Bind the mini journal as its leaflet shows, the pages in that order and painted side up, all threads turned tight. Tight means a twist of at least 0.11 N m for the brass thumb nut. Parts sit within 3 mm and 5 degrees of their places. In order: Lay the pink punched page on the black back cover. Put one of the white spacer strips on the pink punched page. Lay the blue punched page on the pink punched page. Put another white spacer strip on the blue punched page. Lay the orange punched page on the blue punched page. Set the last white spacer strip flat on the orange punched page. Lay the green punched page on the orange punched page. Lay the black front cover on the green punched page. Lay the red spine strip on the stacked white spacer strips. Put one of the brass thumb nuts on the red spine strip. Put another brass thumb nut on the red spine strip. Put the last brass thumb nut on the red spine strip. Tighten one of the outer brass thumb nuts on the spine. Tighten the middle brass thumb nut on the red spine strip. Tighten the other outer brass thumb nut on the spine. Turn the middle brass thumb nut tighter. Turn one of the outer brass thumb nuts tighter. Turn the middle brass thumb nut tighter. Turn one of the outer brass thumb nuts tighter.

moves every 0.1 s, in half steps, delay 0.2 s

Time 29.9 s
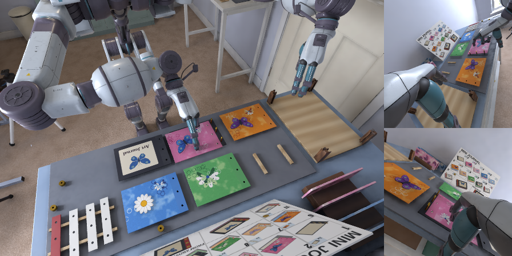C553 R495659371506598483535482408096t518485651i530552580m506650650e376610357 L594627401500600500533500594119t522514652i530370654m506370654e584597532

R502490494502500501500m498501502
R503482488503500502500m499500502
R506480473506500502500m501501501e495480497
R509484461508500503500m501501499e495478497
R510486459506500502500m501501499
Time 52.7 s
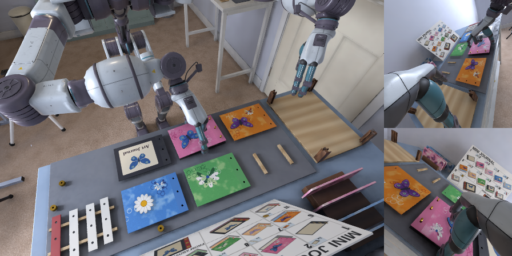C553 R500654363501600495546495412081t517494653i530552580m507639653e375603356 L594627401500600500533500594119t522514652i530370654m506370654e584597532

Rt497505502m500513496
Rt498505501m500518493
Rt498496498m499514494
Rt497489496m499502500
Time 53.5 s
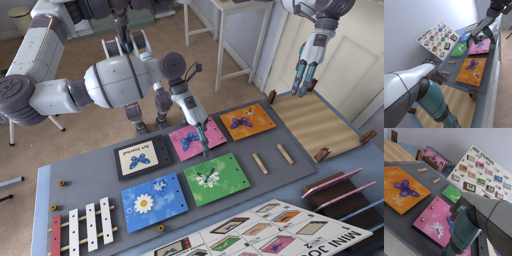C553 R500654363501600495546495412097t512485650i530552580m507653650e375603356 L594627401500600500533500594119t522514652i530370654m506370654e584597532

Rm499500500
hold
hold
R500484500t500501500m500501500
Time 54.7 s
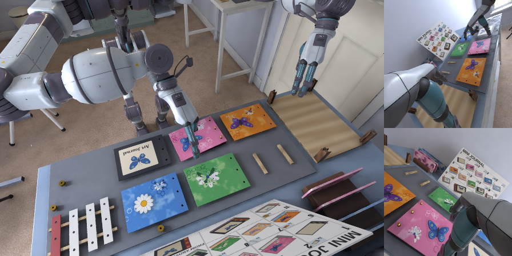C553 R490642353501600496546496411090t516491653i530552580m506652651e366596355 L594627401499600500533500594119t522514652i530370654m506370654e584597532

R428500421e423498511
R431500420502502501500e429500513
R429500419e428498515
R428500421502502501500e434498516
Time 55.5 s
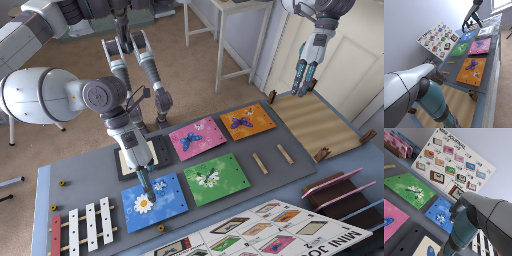C553 R460642319500600499544499410090t516491653i530552580m506652651e334595360 L594627401500600500533500594119t522514652i530370654m506370654e584596532

R429500422503502499500e458496516
R429502422e464498514
R432506426e467502514
R450524445500502500500
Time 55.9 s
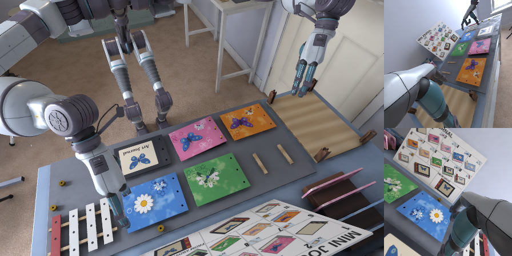C553 R445642303499600501543501410090t516491653i530552580m506652651e325594364 L594627401500600500533500594119t522514652i530370654m506370654e584596532

R470540466
R490544486
R498534496
R500518500
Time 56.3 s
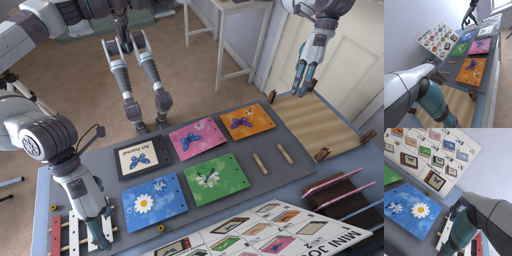C553 R435648292499600502542502409090t516491653i530552580m506652651e320596366 L594627401500600500533500594119t522514652i530370654m506370654e584596532

R499506502500500500500
hold
hold
hold
R500502500
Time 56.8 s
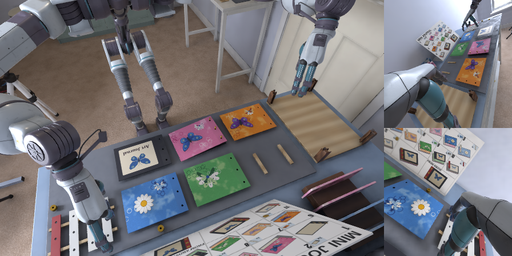C553 R435651292499600501542502409090t516491653i530552580m506652651e320598366 L594627401500600500533500594119t522514652i530370654m506370654e584596532

R496504499
R494508498500498500500
R496510499
R500510500
R500510500
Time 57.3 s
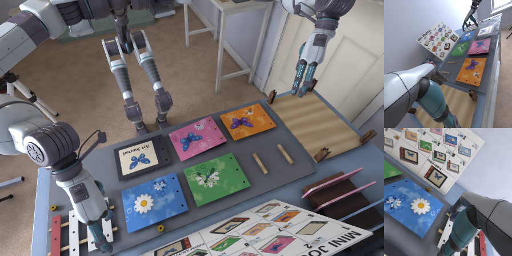C553 R434652292499600501543502410090t516491653i530552580m506652651e319599366 L594627401500600500533500594119t522514652i530370654m506370654e584596532

R500508500
R500508500
R500508500
R500508500
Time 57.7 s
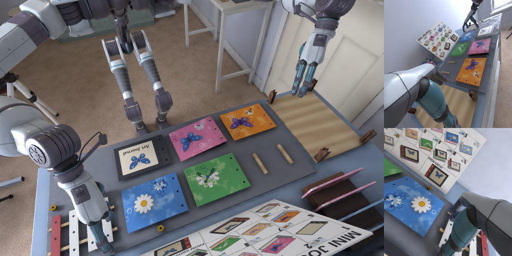C553 R434654292499600501543502410090t516491653i530552580m506652651e319600366 L594627401500600500533500594119t522514652i530370654m506370654e584596532

R500506500
R500506500
R500510500m499499500
R500512500t500502501e497496501
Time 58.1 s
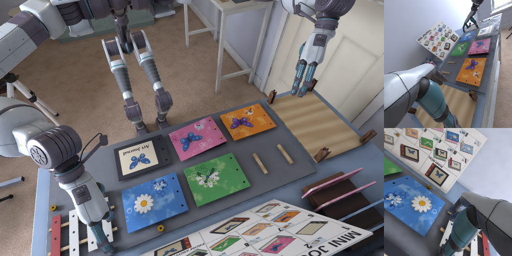C553 R434655292499600501543501410090t516491653i530552580m506652651e319600366 L594627401500600500533500594119t522514652i530370654m506370654e584596532

R500502500500500500500t501504501m499499499
Rt502505502e499506502
Rt502504501
Rm501501501
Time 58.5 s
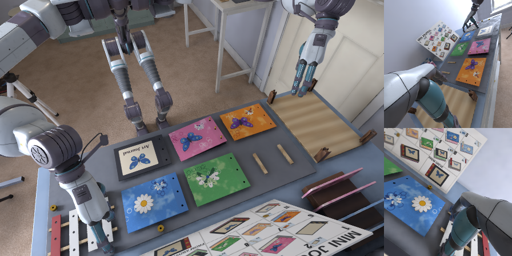C553 R434655292499600501543501410089t516492653i530552580m505651650e319599366 L594627402500600500533500594119t522514652i530370654m506370654e584597532

Rt501501500
R500502500500500500500t500499500
Rm500495501
Rt502508501m500485505
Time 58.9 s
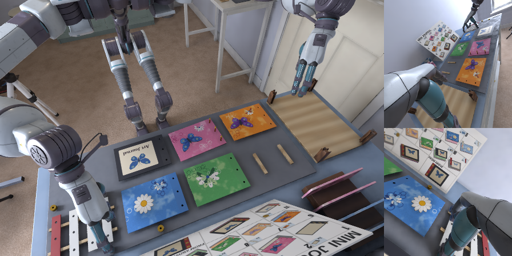C553 R434655292499600501543501410089t517493653i530552580m506652651e319601367 L594627401500600500533500594119t522514652i530370654m506370654e584596532

Rt502506500m500481506
Rm500481505
Rt501502499m500481504
Rm500482504
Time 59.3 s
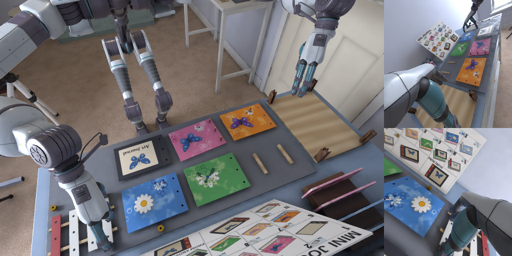C553 R434655292500600500543500410080t518497653i530552580m506644653e319600366 L594627401500600500533500594119t522514652i530370654m506370654e584596532

Rm500482504
Rm500483503
Rm501485503
Rm501486502
Rm501487502
Rm501488502
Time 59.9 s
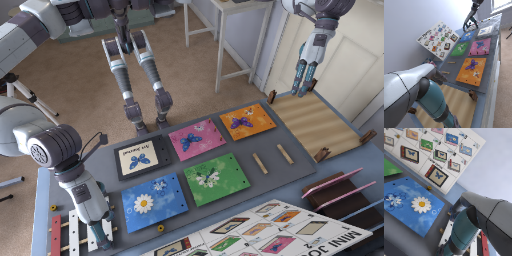C553 R435655292500600499543499410081t519494652i530552580m506640654e319601367 L594627401500600500533500594119t522514652i530370654m506370654e584596532

Rm502488502
Rt500511501
Rt501516501
Rt501520501m501487502
Rt501522502m500485503
Rt500523502m500483503
Rm499481504
hold
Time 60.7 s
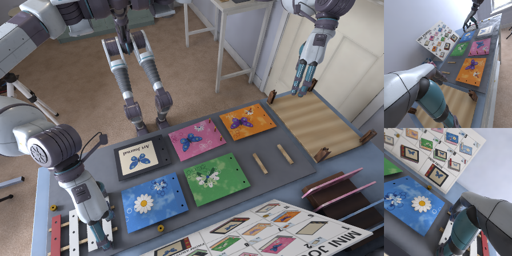C553 R434655292500600500543500410078t520498653i530552580m506642652e318601367 L594626402500600500533500594119t522514652i530370654m506370654e584596532

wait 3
R499492497
R499474497
R503448502
R511434512
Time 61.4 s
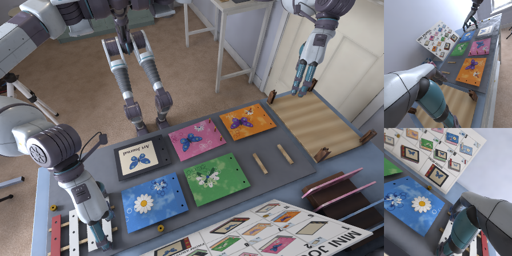C553 R434654292500600501543501410078t521499653i530552580m504643652e319600367 L594627401500600500533500594119t522514652i530370654m506370654e584596532

R536446533e519474489
R562472558
R577492573
R580500575
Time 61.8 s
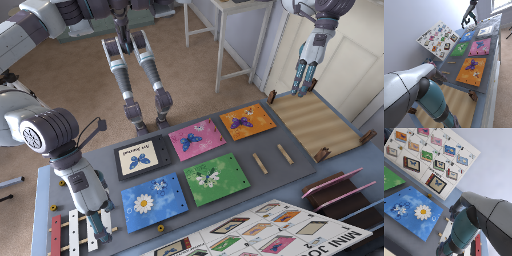C553 R439643297500600501543501410078t521499653i530552580m504643652e320596366 L594626401500600500533500594119t522514652i530370654m506370654e584596532

R580500575e551500481
R578500574e555498482
R578498574e558496481
R579502576e563500482
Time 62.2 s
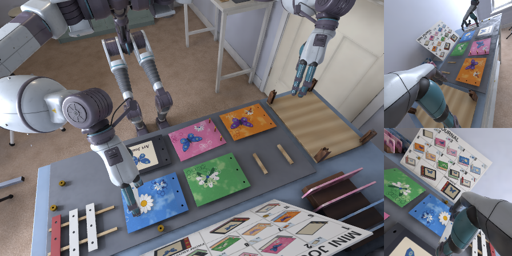C553 R456642313500600501543501410078t521499653i530552580m504643652e330597362 L594627401500600500533500594119t522514652i530370654m506370654e584597532

R577502575e569502483
R580498575e572502485
R578498574e574502487
R578500574e580502488
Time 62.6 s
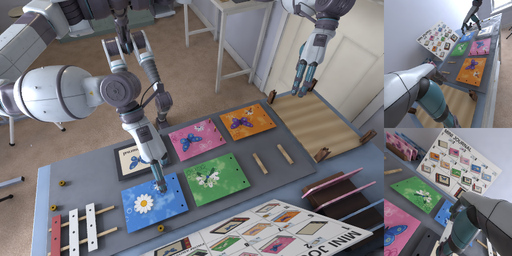C553 R472642328499600501543501410078t521499653i530552580m504643652e343596358 L594627401500600500533500594119t522514652i530370654m506370654e584597532

R580500575e580502491
R579500576498500499500e585502494
R577500575e588502498
R577500575e593502502
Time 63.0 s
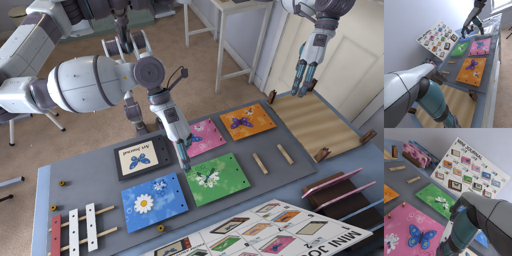C553 R489642344500600501543501410078t521499653i530552580m504643652e360597356 L594627401500600500533500594119t522514652i530370654m506370654e584597532

R578498574e593500504
R577502573e593500509
R568504564e582502511
R557508552e567504511
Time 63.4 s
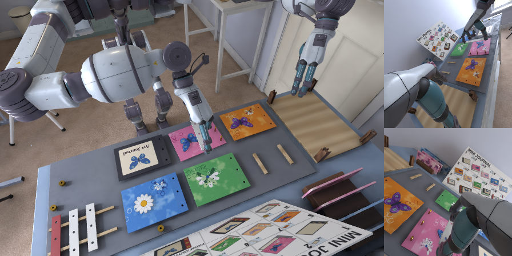C553 R505642360500600500543500410078t521499653i530552580m504643652e379597356 L594627401500600500533500594119t522514652i530370654m506370654e584597532

R532518531
R511524512
R500518500
hold
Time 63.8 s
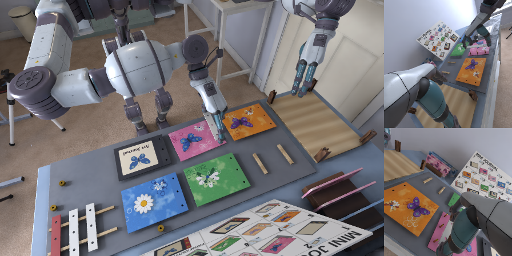C553 R515645369500600500543500410078t521499653i530552580m504643652e393598358 L594627401500600500533500594119t522514652i530370654m506370654e584597532

R500500500
hold
hold
hold
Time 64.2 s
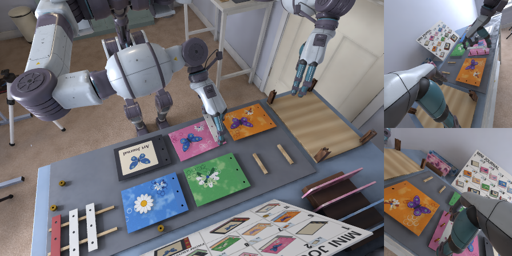C553 R515646369500600500543500410078t521499653i530552580m504643652e393599358 L594627401500600500533500594119t522514652i530370654m506370654e584596532

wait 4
R502500501499498502500
R503502502499496502500
R505502503499496502500
R505502503499496502500
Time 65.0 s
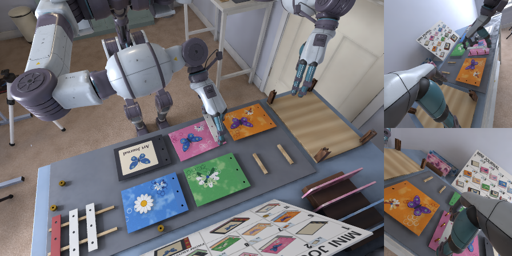C553 R515646369500600500543500410078t521499653i530552580m504643652e393599358 L594627401500600500533500594119t522514652i530370654m506370654e584597532

R505500503499496502500
R503500502500496500500
R503502502500496500500
R503502502
